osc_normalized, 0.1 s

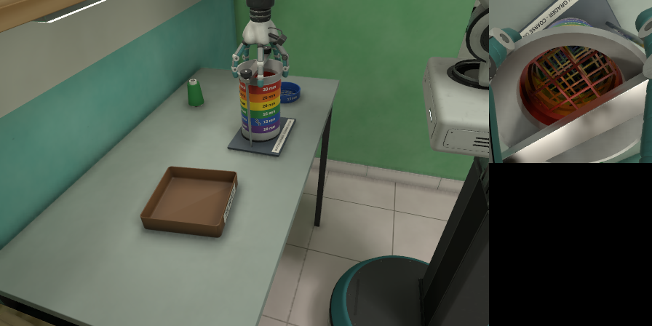R 619 -105 238, 3 0 -100, 100 -3 3, 137, tips 0 -77 148, 89 -29 145, 45 63 147, -44 61 147, -89 -29 145. Camera 317 869 671, 29 -74 -61, -95 -32 -6

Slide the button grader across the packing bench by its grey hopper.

[0.002, 0.000, -0.001, 0.000, 0.000, 0.000, -0.55, 0.000, 0.000, 0.000, 0.000, 0.000, 0.000, 0.000, 0.000, 0.000, 0.000, 0.000, 0.000, 0.000, 0.000, 0.000]
